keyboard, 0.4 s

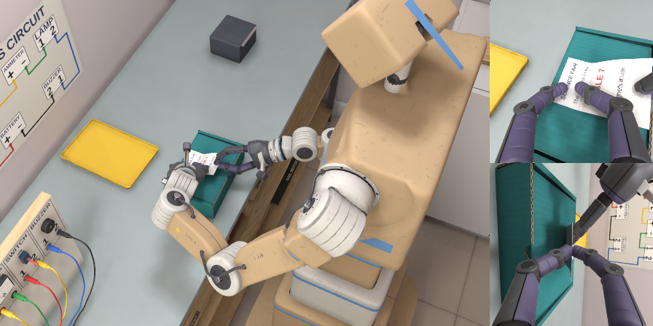R -71 1278 901, -93 38 2, -37 -92 16, 0, tips 0 -5 145, 0 6 146. L -152 1302 913, 0 67 75, 100 3 -3, 9, tips 0 13 146, 0 -13 147. Base. Camera 1383, 0 82 58, 100 0 0

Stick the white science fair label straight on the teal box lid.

L> d1 f6 w1
